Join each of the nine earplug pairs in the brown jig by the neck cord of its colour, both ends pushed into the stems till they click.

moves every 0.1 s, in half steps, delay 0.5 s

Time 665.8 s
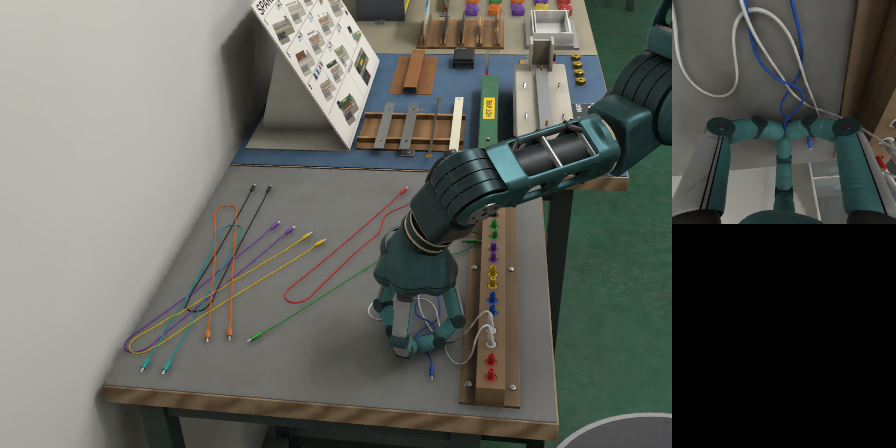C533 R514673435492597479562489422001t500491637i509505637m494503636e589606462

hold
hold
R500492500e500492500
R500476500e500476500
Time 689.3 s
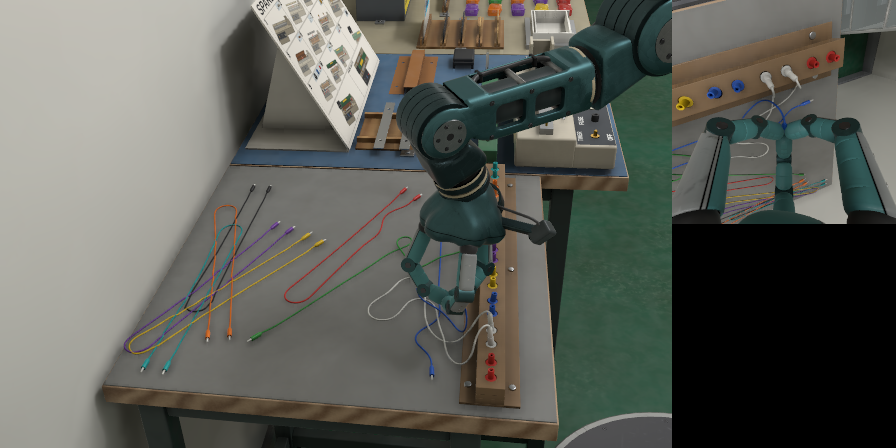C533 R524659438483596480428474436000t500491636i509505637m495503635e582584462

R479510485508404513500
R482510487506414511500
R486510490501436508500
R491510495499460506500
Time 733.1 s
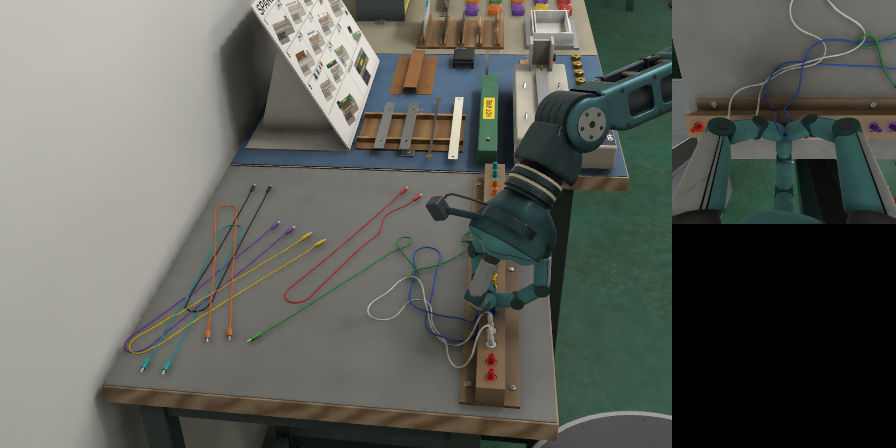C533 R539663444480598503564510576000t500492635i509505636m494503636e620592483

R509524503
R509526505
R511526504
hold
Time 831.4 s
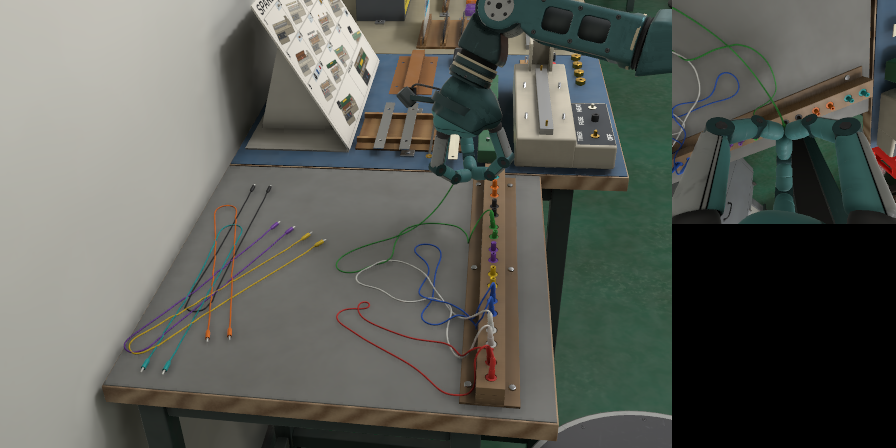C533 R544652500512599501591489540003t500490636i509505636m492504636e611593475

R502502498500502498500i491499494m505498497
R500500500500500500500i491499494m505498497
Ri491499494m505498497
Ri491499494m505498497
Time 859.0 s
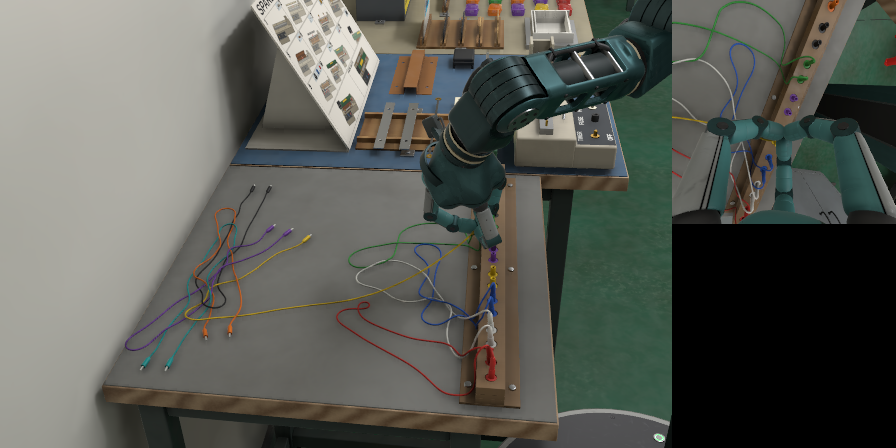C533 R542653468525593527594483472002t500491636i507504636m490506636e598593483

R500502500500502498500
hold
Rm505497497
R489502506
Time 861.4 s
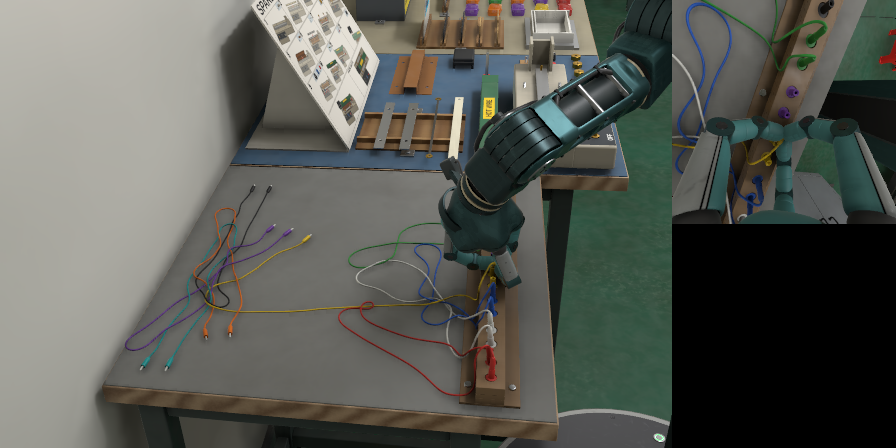C533 R546667467529591528593479471001t500491635i506504635m491505635e597593483

Rt500507495i492495493m507495496
Rt500511491i486492487m513492490
Rt500515488i482489481m518489485
hold
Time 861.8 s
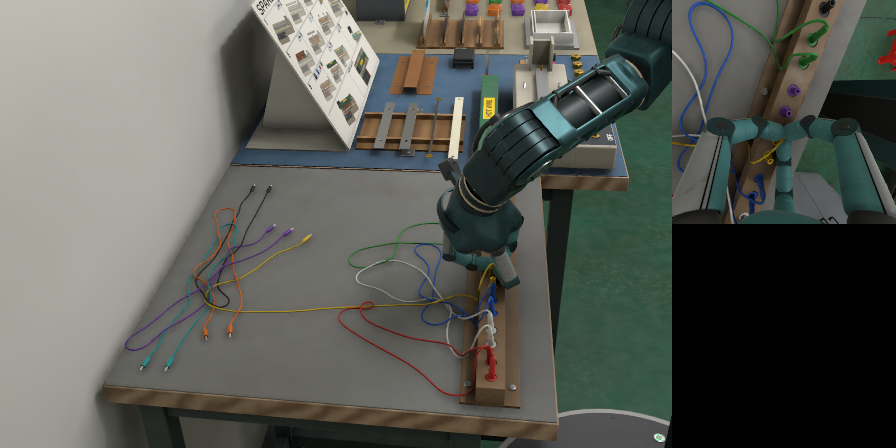C533 R546667466530591529593479471002t500491636i507504636m491505635e596593482

R493498493i482489482
R497494496
R500490500
R503482504
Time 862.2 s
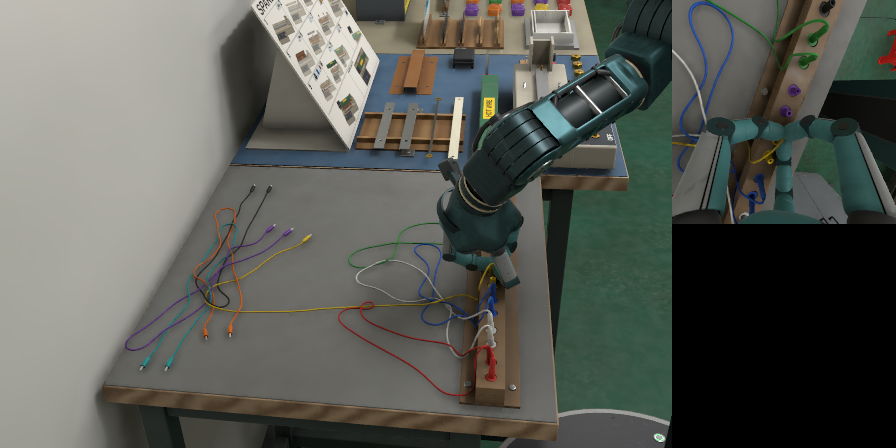C533 R546667466530591529593479471001t500492635i507504635m491505635e596593482

R505472505t500511491i487492486m514491489
R504466501501504504500t500510493i488493488m513492491
R502472500499520518500m513492491
R500484498500538535500t500510492m513492491
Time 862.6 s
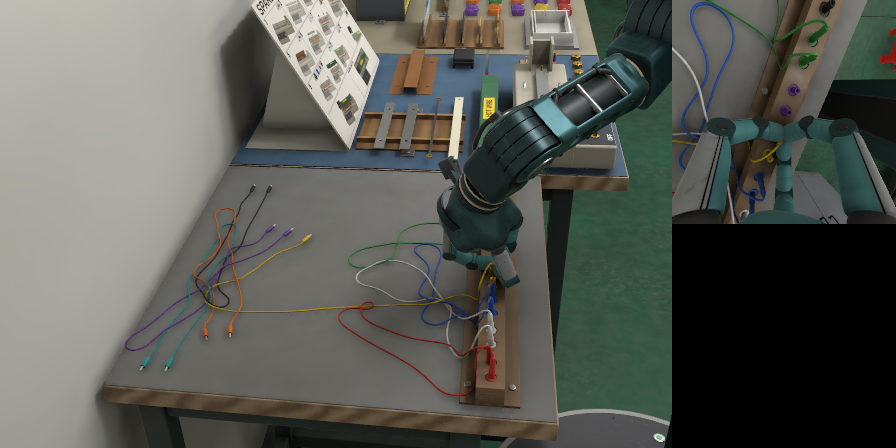C533 R546666466529591528593479471000t500492635i506503635m491505635e597593483

R497492496497550541500
R497498496493552542500t500512491i486492486m515491489
R497500496489552542500t500513490i485491484m516490487
R497502496487554541500t500514488i483490481m518489484
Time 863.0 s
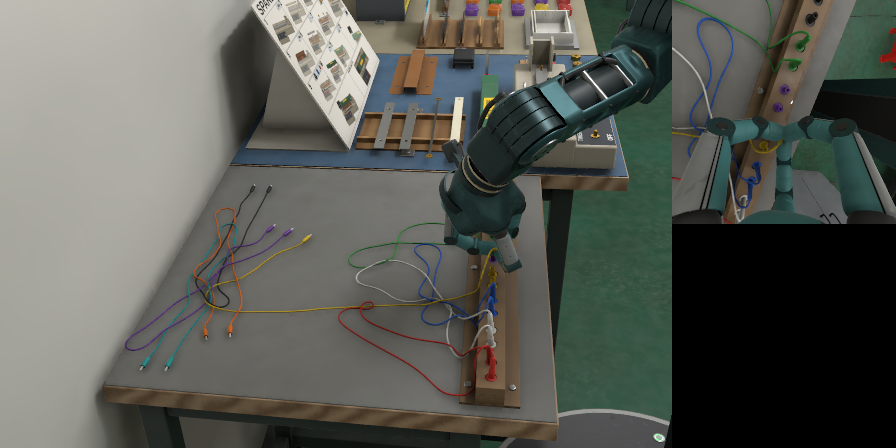C533 R546660467527592527593482468000t500492635i506503635m491505635e598593484

R497502496482554537500m518489484
R499502496481550534500i483490482m518489485
R499500496482542527500m518489485
R497500496485530521500t500513490i485491484m516489487
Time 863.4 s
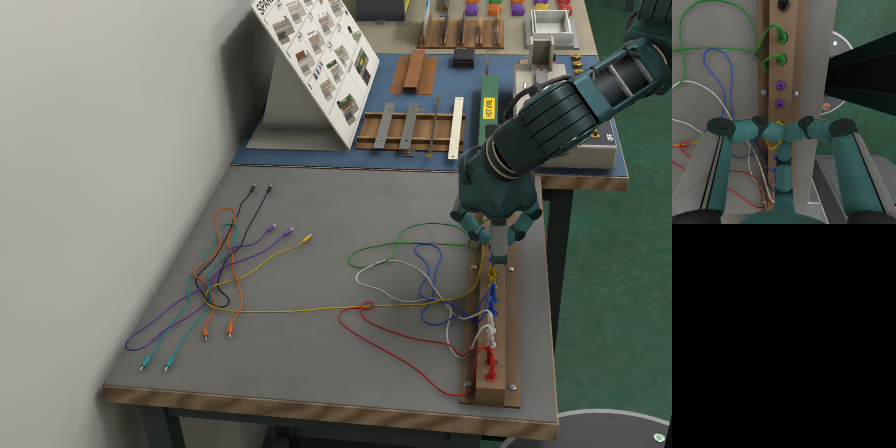C533 R545658466506598517577507436000t500492635i505503635m491505635e602592489

R498500498492516512500t500510492i488493488m512491491
R500500500498506502500m512491491
Rm512491491
Rm512491491
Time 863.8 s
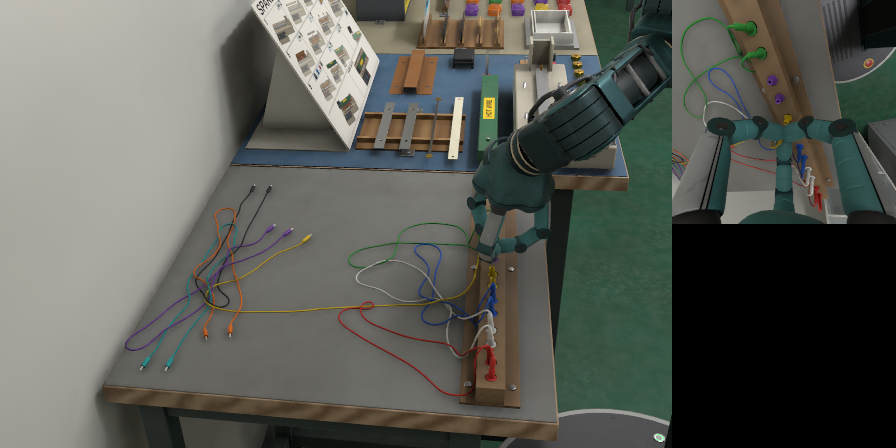C533 R544659465483598507544514411000t500492635i505503635m491505635e604591493

R500504498m512491491
R497516496m512491491
R497526496498500498500m512491491
R498524498m512491491
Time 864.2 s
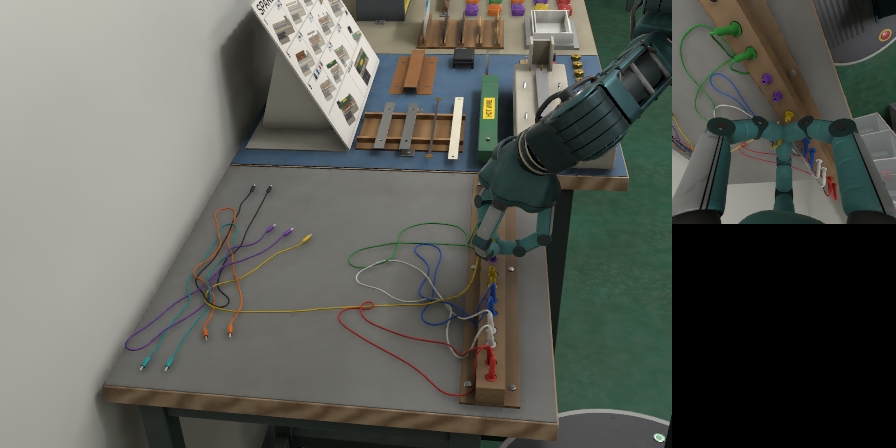C533 R544659464476597504533512406000t500492635i505503635m491505635e605591495

R500516500500500498500m512491491
R502510500m512491491
R504506501m512491491
R505506503t500512491i486492486m514490489
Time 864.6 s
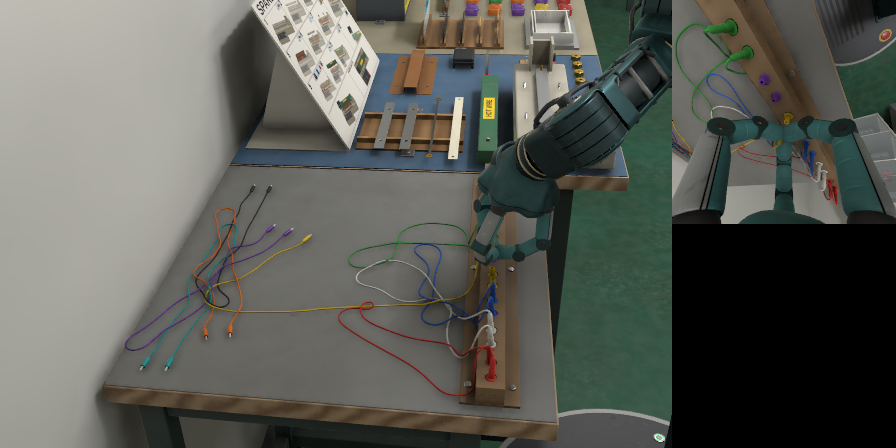C533 R544661464477597504533512406000t500492635i505503635m491505635e604591494

R505506503t500513489i485491483m516489487
R503508504t500515488i483490481m517488485
R502510502m517488485
R500510502i483490482m517488486
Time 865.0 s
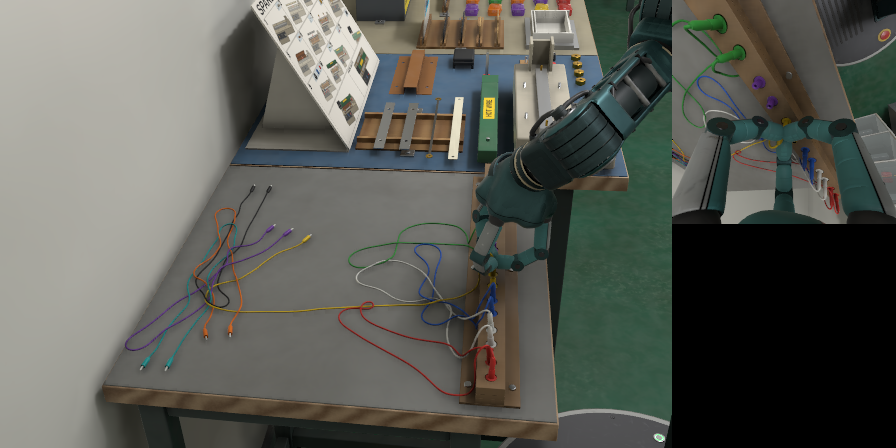C533 R544664464478597504533511406000t500492635i505503635m491505635e604591493

R500512502m517488486
R503514504t500514489m517488486
R503516504m517488485
R505518503m517487486
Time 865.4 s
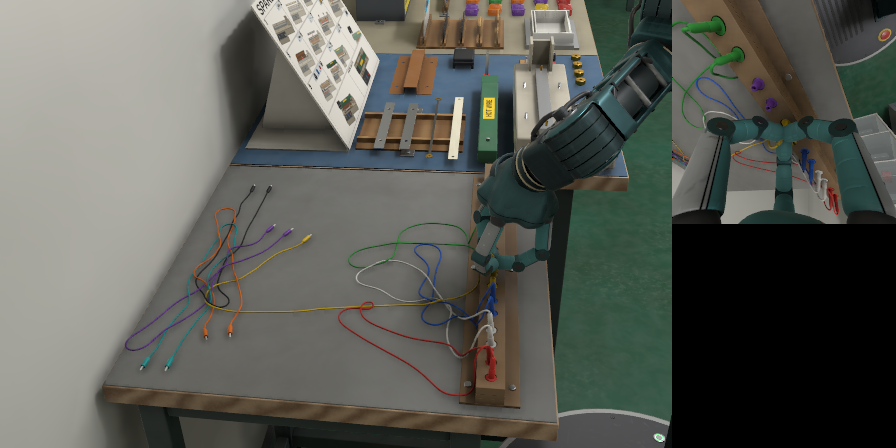C533 R544664464477597503533511406000t500492635i505503635m491505635e604591493

R505520503i483490484m519489483
R505520503
hold
hold
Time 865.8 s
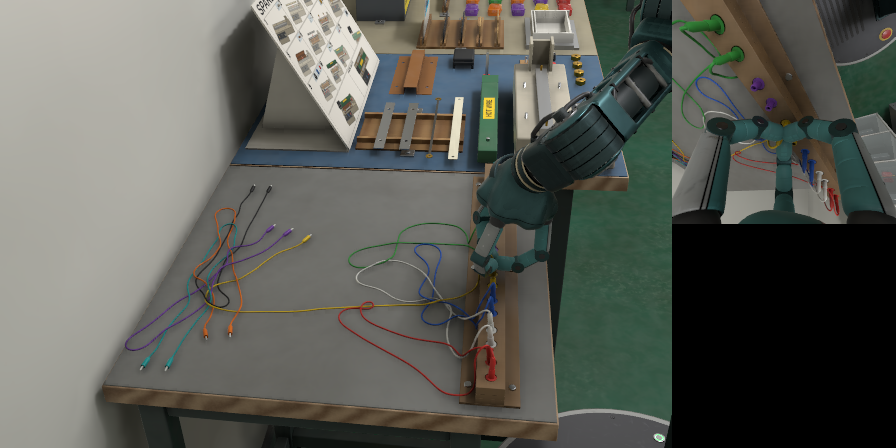C533 R544665464477597503533511406000t500492635i505503634m491505635e604591493

R504514501t500507496i491495493m511494493
R502510502t500500501i499500500m501500500
Rt500499500i501500500m499500500
R500508500t500498500i502501500
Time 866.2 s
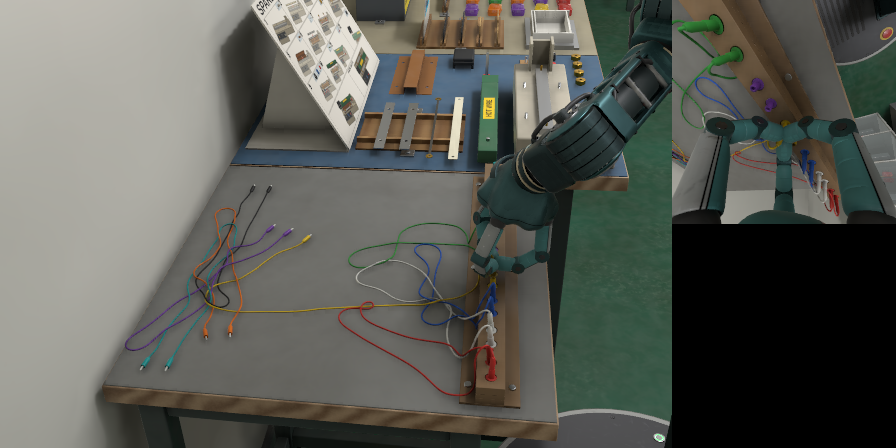C533 R544665464477597503533511406000t500491634i505503634m491505635e604591493

R500502500t500498500i502501500m499501500
R500496500500500498500t500498500i503502501m499501500
R498494500498500488500t500498500
R496492501496500476500
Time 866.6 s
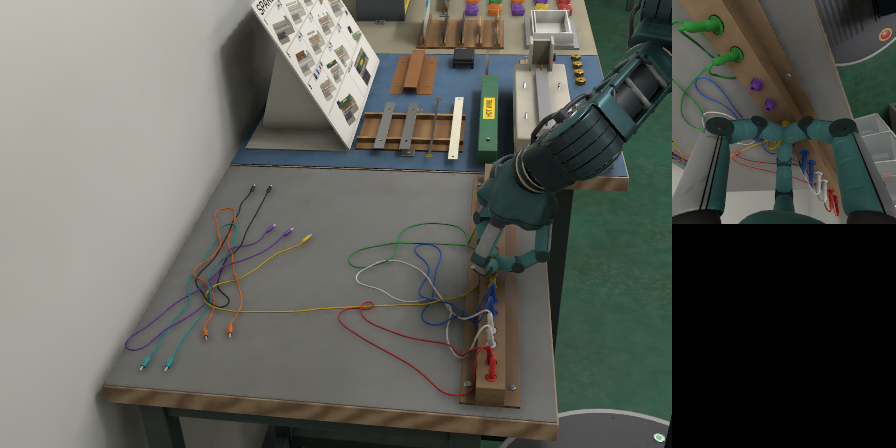C533 R544665464477597503533511406001t500491635i505503634m490506635e604591493

R496490501495500472500i502501500
R496490501495500472500t500499501i504502501
R498496500497500482500i504502502m499500501
Rt500499501
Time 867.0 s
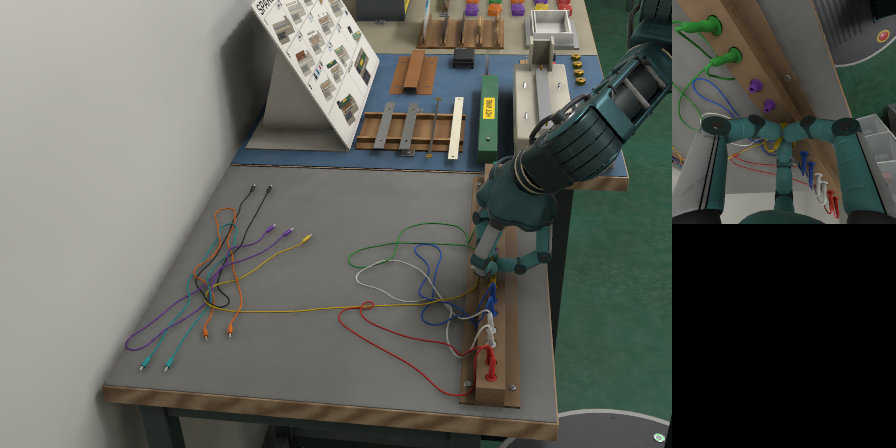C533 R544665464480598503533510406006t500488635i507504634m488507635e604591493

R502500500t500499501
Rt500502501i498499501m502499501
Rt500505500i496498500m504498500
Rt500505500m504497500
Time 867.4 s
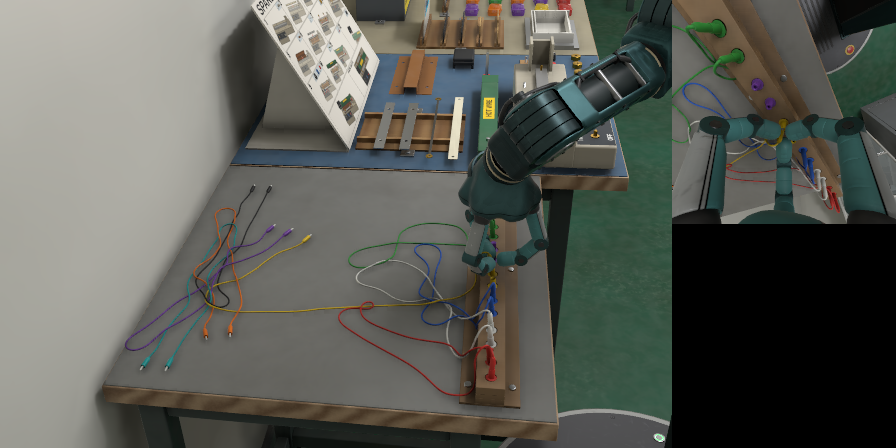C533 R544663464497600500534501406009t500487635i510506634m488507635e602592487

Rt500502500i495497500m502499500
Rt500499500m500500499
Ri496498500
Rt500506496i494497494m509495494
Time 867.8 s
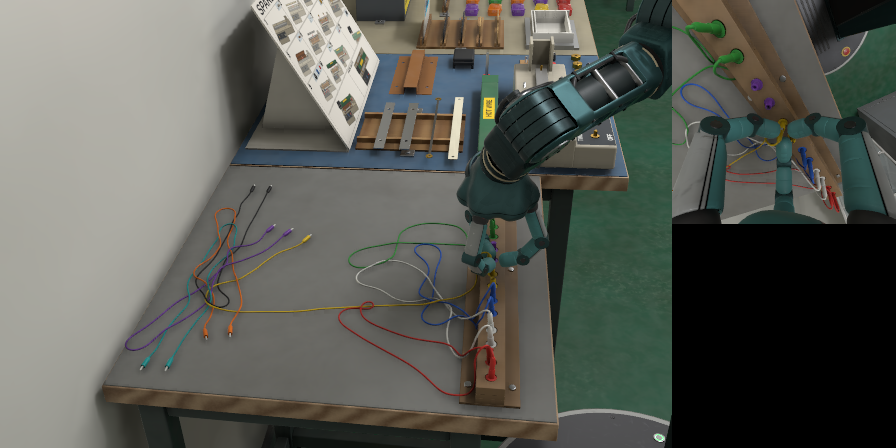C533 R544663464500600500534500406010t500487636i511506637m488507637e601592487

Rt500513491i488493487m516491487
Rt500516488i484491482m520488482
R500504500t500512491i488493488m516491487
R500510500t500511492i489494489m515492488
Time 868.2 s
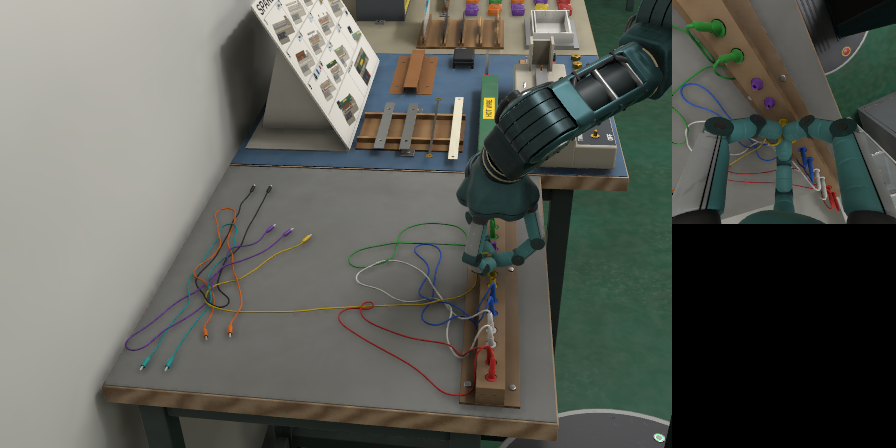C533 R544663464500600500534500406004t500489637i506504637m489506637e602592487

R502512502
R504514501t500513491i487493488m517490486
R504516501t500514490i486492486m518489484
R505520503t500515489i484491484m520488482
